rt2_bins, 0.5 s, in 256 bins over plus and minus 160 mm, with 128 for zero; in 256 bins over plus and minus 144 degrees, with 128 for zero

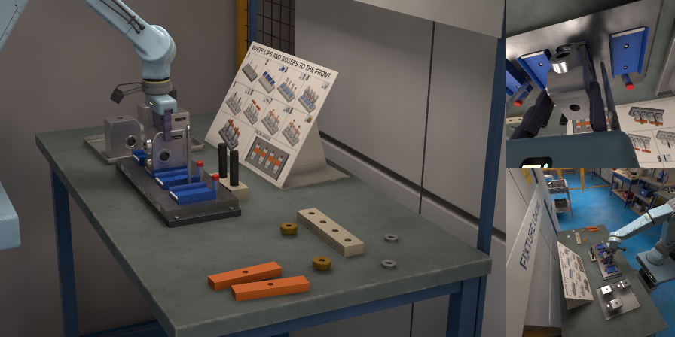R 526 -50 135, 1 0 -100, 0 100 0, 58. Base. Camera -64 -1854 707, 40 86 -33, 91 -42 0

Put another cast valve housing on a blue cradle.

0 118 133 152 128 128 128 51 128 128 128
